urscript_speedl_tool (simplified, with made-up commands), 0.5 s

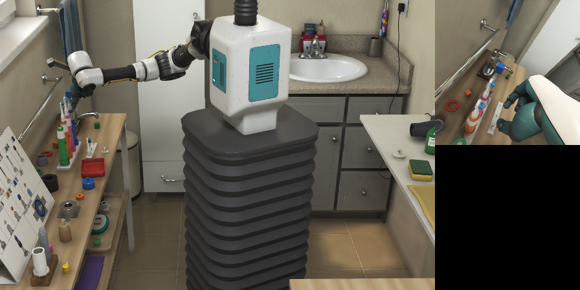R -515 804 1966, -23 97 2, 2 -1 100, 11, tips 15 28 124, 16 63 124, 7 44 74, -10 40 66, -22 39 59. Base. Camera 1040, 0 44 90, 100 0 0

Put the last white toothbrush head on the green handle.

speedl(in_tool([-0.110, 0.040, 0.188, 0.02, 0.05, -0.05]), a=5)
rq_move(219)
set_thumb([0.000, 0.000, 0.000])
set_index([-0.001, 0.002, 0.001])
set_middle([0.000, 0.000, 0.000])
set_ring([0.000, 0.000, 0.000])
set_little([0.000, 0.000, 0.000])
set_base([0.000, 0.000, 0.000])
